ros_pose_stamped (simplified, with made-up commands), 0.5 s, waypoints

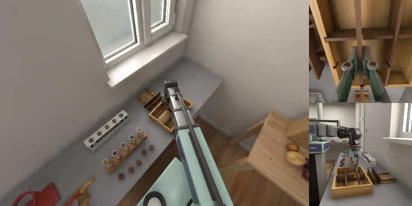R 413 479 83, 0 0 -100, 5 -100 0, 5. Base. Head 44 57. Camera 6 218 856, 40 38 -84, 69 -73 0
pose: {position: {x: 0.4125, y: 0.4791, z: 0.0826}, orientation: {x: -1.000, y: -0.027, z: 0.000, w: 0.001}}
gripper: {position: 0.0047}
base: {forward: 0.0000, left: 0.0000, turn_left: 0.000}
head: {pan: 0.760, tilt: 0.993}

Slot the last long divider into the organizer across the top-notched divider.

pose: {position: {x: 0.4126, y: 0.4790, z: 0.0691}, orientation: {x: -1.000, y: -0.027, z: -0.001, w: 0.001}}
gripper: {position: 0.0000}
base: {forward: -0.0002, left: 0.0000, turn_left: 0.000}
